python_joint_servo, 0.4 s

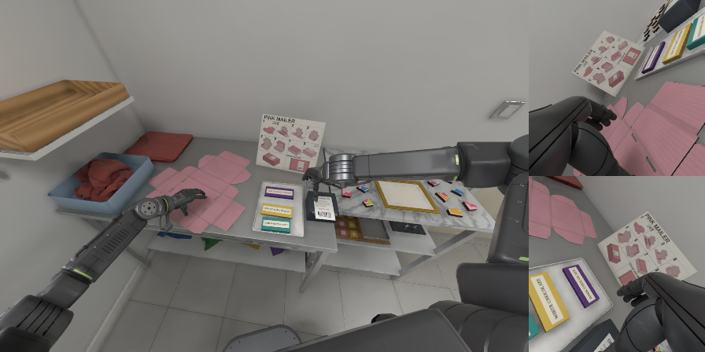R joints 111 63 -132 120 -133 49 -103, 504 -264 1046, 0 0 -100, 100 0 0, 81, tips 13 -10 103, 18 89 104, 3 90 105, -11 90 102, -24 88 86. L joints 37 38 -48 77 83 -34 -50, 606 168 930, 31 -16 -94, -54 78 -31, 81, tips 13 10 103, 18 -89 104, 3 -90 105, -11 -90 102, -24 -88 86. Torso joints 849. Base. Camera 134 -17 1521, 69 -15 -71, -21 -98 0
right.servo_j([1.933, 1.098, -2.300, 2.090, -2.329, 0.858, -1.802])
right.gripper.move(0.081)
right.move_thumb(0.013, -0.010, 0.103)
right.move_index(0.018, 0.089, 0.104)
right.move_middle(0.003, 0.090, 0.105)
right.move_ring(-0.011, 0.090, 0.102)
right.move_little(-0.024, 0.088, 0.086)
left.servo_j([0.643, 0.670, -0.833, 1.350, 1.454, -0.597, -0.873])
left.gripper.move(0.081)
left.move_thumb(0.013, 0.010, 0.103)
left.move_index(0.018, -0.089, 0.104)
left.move_middle(0.003, -0.090, 0.105)
left.move_ring(-0.011, -0.090, 0.102)
left.move_little(-0.024, -0.088, 0.086)
torso.move(0.849)
base.move(0.000, 0.000, 0.000)

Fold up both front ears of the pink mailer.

right.servo_j([1.934, 1.097, -2.300, 2.090, -2.328, 0.859, -1.803])
left.servo_j([0.628, 0.668, -0.816, 1.339, 1.453, -0.594, -0.900])
